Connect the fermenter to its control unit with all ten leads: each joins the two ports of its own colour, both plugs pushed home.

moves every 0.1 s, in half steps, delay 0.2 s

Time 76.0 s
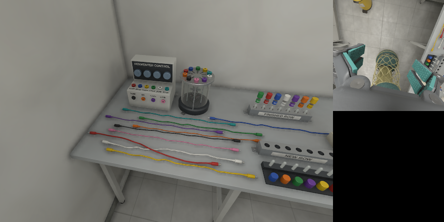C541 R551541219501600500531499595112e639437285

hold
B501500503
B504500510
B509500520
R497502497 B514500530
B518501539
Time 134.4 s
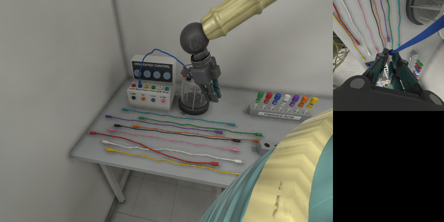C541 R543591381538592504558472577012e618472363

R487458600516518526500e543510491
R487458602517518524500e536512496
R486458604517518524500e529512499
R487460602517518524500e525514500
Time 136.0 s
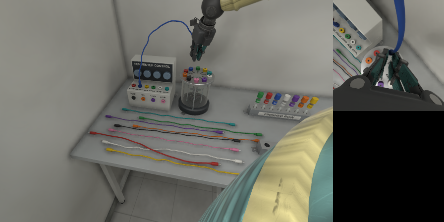C541 R534579445487593535593500536012e636484365

hold
hold
R498520500e500514508
R498540500500500502500
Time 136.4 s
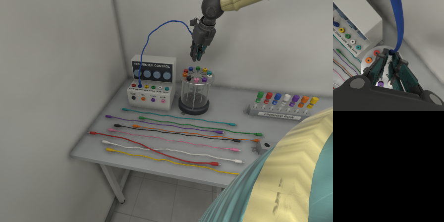C541 R534579445487593535593500536012e636484365

R498544500
R498534500
R499524498
R499518498
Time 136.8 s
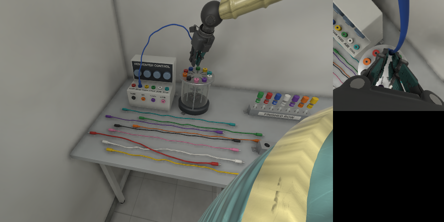C541 R533587445486593535593500536012e636487367

R498516500
R500514500
hold
hold
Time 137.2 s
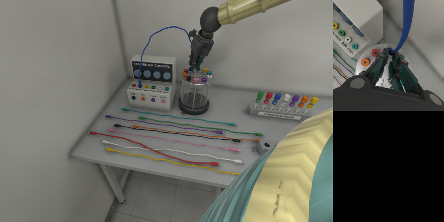C541 R533590445486593535593500536012e635488368

hold
R502520499495500497500e498514510
R504532499493502496500
R506544499491502496500
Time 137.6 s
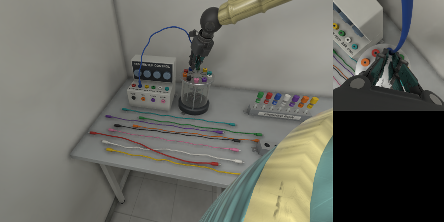C541 R533590445486592536593500536012e635488368

R508554500489502495500
R508556500
hold
R508554500485500492500
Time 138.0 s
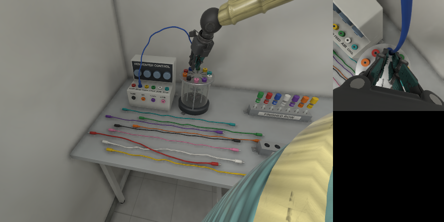C541 R533590445486592537594500535012e635488368

hold
R508554502
hold
R508552502
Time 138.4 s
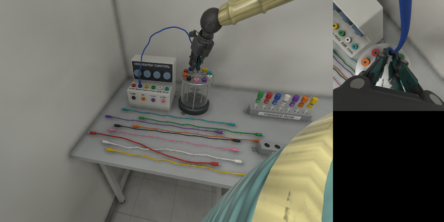C541 R533591445486592536593500536012e635489368

R506540501489502495500
R502524500493500496500
R500510502495500497500e495506505
R498500501497500497500e500504502
R498496500500500500500
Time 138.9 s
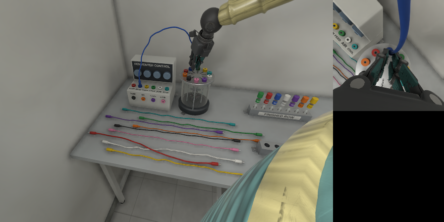C541 R533591445486592536593501536012e635488368

hold
hold
R498500500
hold
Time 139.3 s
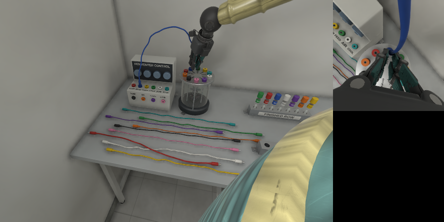C541 R533590445486593535593500536012e635489368

hold
hold
R502510499498500500500
R504522499497502497500
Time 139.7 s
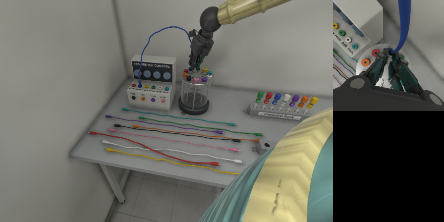C541 R533590445486593535593500536012e635489368

R506530501495502497500
R508542500491500496500
R510552500489502493500
R512562501
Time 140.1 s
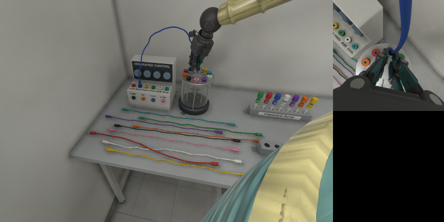C541 R533591445486593535593500536012e634489368

R512564501491502494500
R511562498495500497500e497524514
R513558499497502497500e497522512
R511558498495502495500
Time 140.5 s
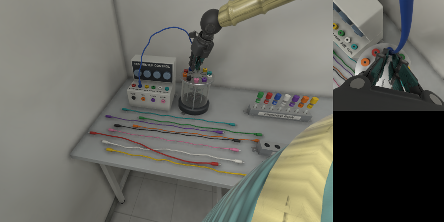C541 R533591444485591538593500536013e634488368

R508556502491502488500
R507554506482502481500
R506552510475502482500
R506552512471502485500
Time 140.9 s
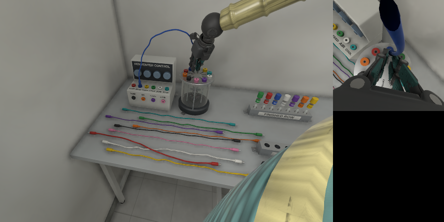C541 R533592444486590542593498535012e635487367

R507552512471502491500
R509552512474504498500
R512554509485504503500
R513556507495502505500
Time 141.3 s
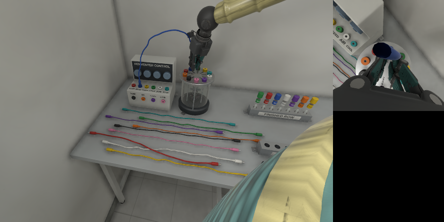C541 R533591444490595529593499536012e631489370

R513556505499502504500
R512556503500502500500
R509554504496502491500
R507552504491502484500e464510521
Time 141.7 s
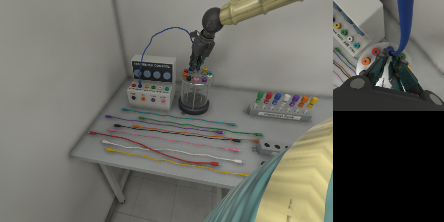C541 R534592444482593533593505536012e636491369

R507552506489502485500
hold
hold
hold
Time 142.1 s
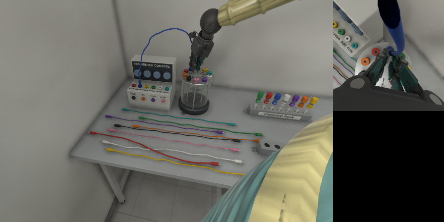C541 R533592444486593535593501536012e635489369

R505538505491502494500
R503524505495502495500
R499512504497500497500
R497500503500500500500
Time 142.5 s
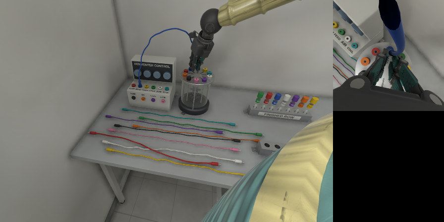C541 R533592444486593535593501536012e635489368

R497498503
R498498501
hold
hold
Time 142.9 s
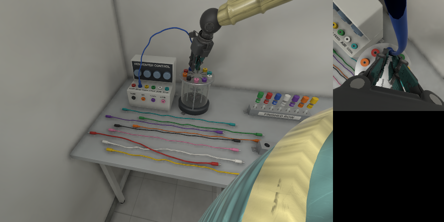C541 R533591445486593534593501536012e634488368

hold
R496500499
R493498496
hold
hold
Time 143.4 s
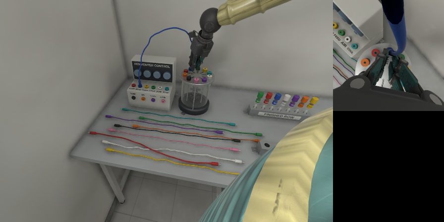C541 R533591445486593534593501536012e634488368

hold
hold
hold
R500488500e508504500
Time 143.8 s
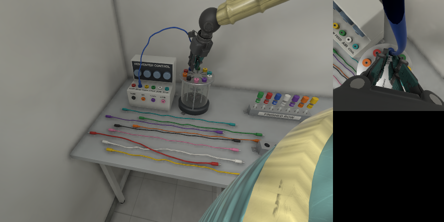C541 R532591445486593535593501536012e633487368

R500474500
R502468500
R502468500
R502468500
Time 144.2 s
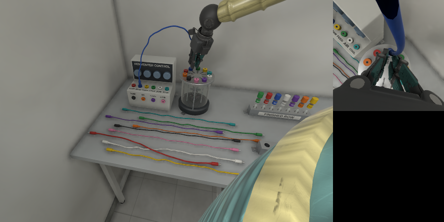C541 R533587445486593535593501536012e634487368

R501472502
R502484500
hold
R498500500
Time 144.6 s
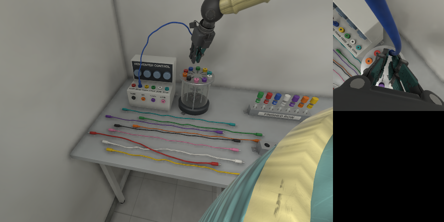C541 R533581445486593534593501536012e636485366

hold
hold
hold
R500520498e499510506
R502538499e498518510
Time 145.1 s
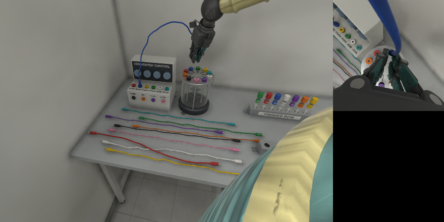C541 R533581445486593534593501536012e636484365

R502542500e498516510
R500532500e496512509
R499524498e496508507
R499518498e497506505
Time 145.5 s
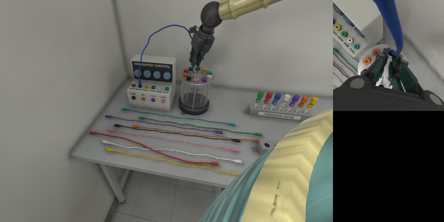C541 R534587445486593534593501536012e635487367

R499516498e497506505
R500514498
R500512500
hold
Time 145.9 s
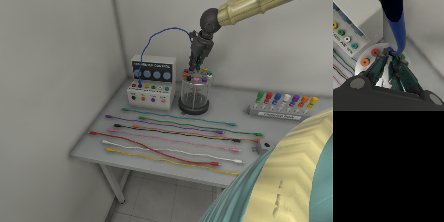C541 R533592445486593535593501536012e634488368

hold
hold
R500506500498500500500
R498502500500500500500
R495500497
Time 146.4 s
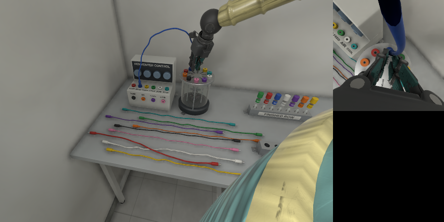C541 R533592445486592536593501536012e635488368

R493498496
hold
hold
hold
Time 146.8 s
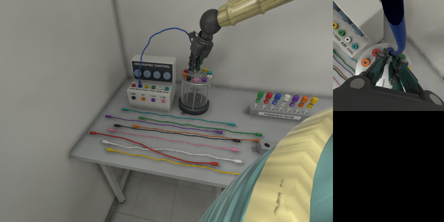C541 R533592445486592536593501536012e634488368

R501500502
R505500505498500500500
R503506505
R500510502
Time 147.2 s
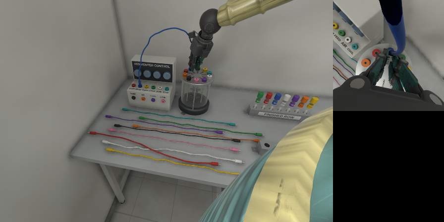C541 R533592445486592535593501536012e634488368

R500510500
hold
R502506500499500498500
hold
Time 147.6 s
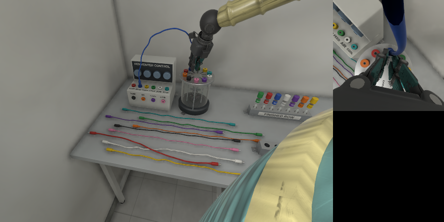C541 R533592445485592535593501536012e634488369

hold
R502512499501502506500
R503516497503502513500
R505524497500500510500e522522503
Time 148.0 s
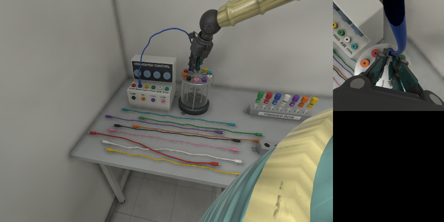C541 R533592445485592536593501536012e634488369

R507532497494500501500e506524510
R507542497491502496500
R509550498489502493500
R509550498487502493500
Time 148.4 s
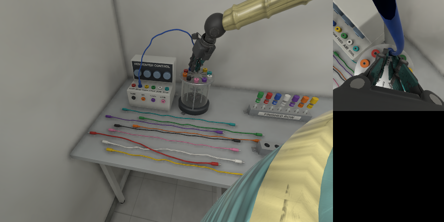C541 R533593445478590539593507536012e639491368

hold
hold
hold
R507536497489502495500
R504522499493500496500
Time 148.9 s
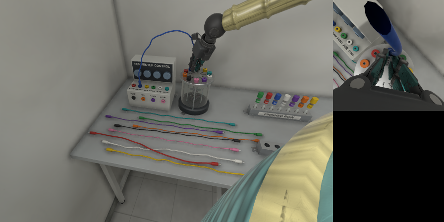C541 R533593445479590539593507536012e638491368

R500510498495500497500
R499500498497500497500e500502502
R499496498
R500496498500500500500
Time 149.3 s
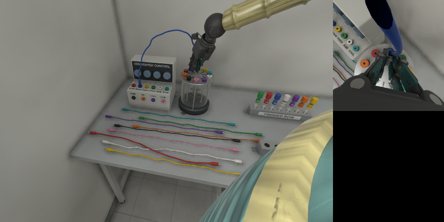C541 R533593445479590538593507536012e638490368

hold
hold
R502508499498502500500
R505518497497502497500
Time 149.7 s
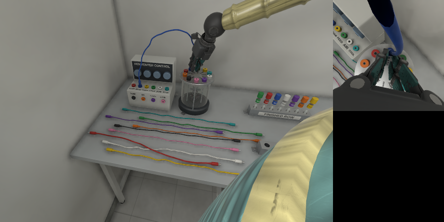C541 R533593445479590537593507536012e639491368

R507530497495500497500
R509540498493500496500
R511550498489502493500
R513560499
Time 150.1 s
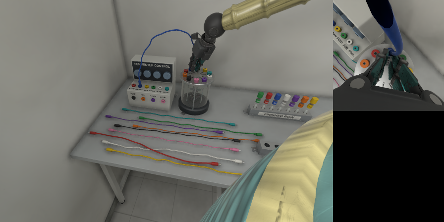C541 R533593445479590538593507536012e638491368

R513562497491502494500
R511560496495502497500e495522513
R513560495497502497500e497522512
R513560495495502495500
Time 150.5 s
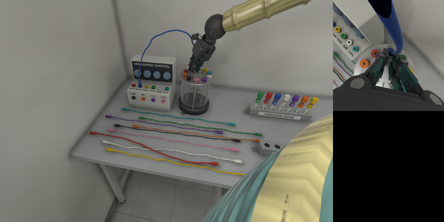C541 R533594445478588541593507536012e638490368

R512556494489502487500
R509554496482502481500
R509554498473504482500
R510552502469504485500
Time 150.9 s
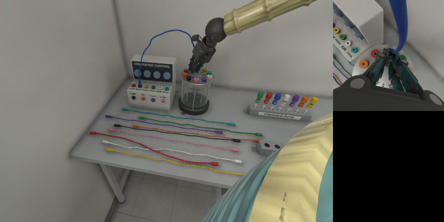C541 R533594445478587545593504536013e639490367

R511550505468502488500
R513552505472502496500
R514552503481504502500
R514554501490504506500
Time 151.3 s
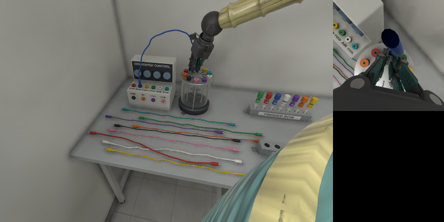C541 R533594445482593533593505536012e635490369

R515554499499504504500
R515554497500502500500
R513552499496502491500
R511550498491502486500
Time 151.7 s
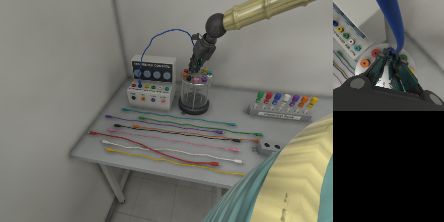C541 R533594445475590536593511536012e639492368

R511550498487504485500
hold
hold
R513550499487502493500
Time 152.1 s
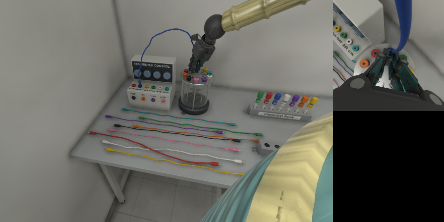C541 R533594445479590538593507536012e637490368

R513548499
R511536498491502494500e495518511
R507522497493502494500
R504510499495502497500
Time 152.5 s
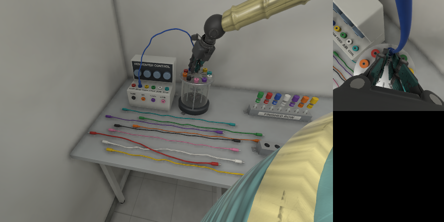C541 R533595445478590538593507536012e637490368

R500500498498500500500
R500498498
hold
hold
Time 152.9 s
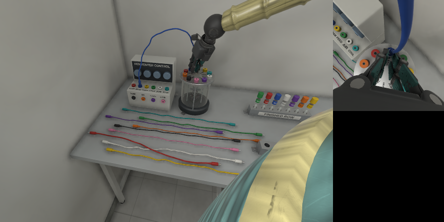C541 R533594445479590537593507536012e638490368

R497498497
R495498497
R493498496500500502500
hold
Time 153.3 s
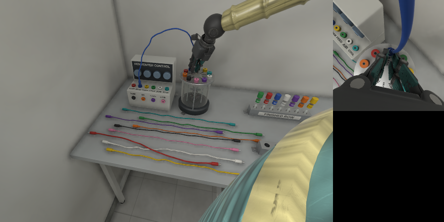C541 R533594445479590537593507536012e637490368

R493498496
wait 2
R497500497502498500500
R499500498
R500500498500500500500
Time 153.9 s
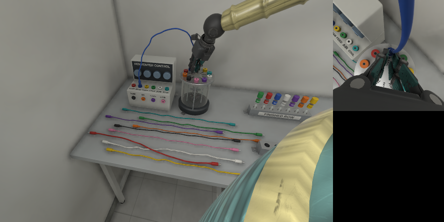C541 R533594445479591537593507535012e637490368

R500500498
hold
hold
R499500498500500500510
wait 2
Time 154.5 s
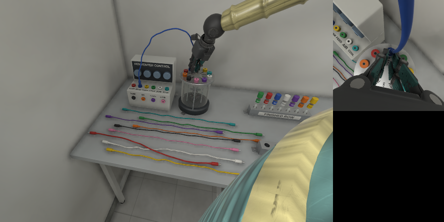C541 R533594445479591537593507536012e637490368

R500500500
R500498500500500498500
R500490500497500493500
R500484498496500491500
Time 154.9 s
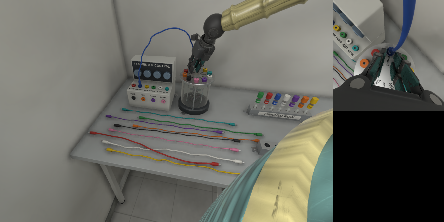C541 R533594445479591537593507535023e637489368

R500484498496500489500
R500488500498500491500e489496502
R498494500
hold
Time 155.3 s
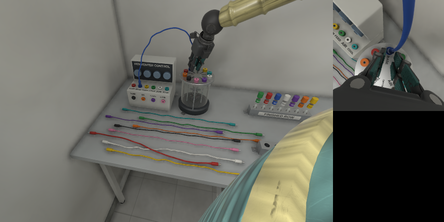C541 R534592445485592535593502535023e634487368

hold
hold
R498500500500500500478
hold
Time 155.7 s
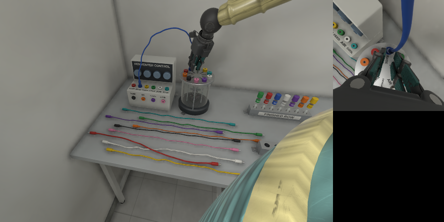C541 R534591445486593535594501535023e634487368

hold
hold
hold
hold
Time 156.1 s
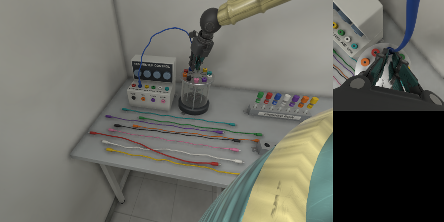C541 R533591445486593535593501536013e634487368

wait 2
R500504500
R502512500
R504520501497500497500
R506530501
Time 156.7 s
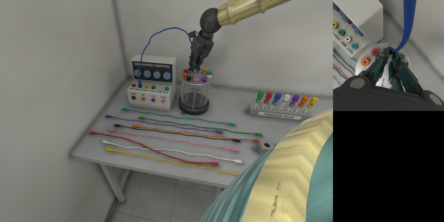C541 R533591445486593535593501536013e634487368

R508540502491502494500
R512546501
R512546501489502493500
hold
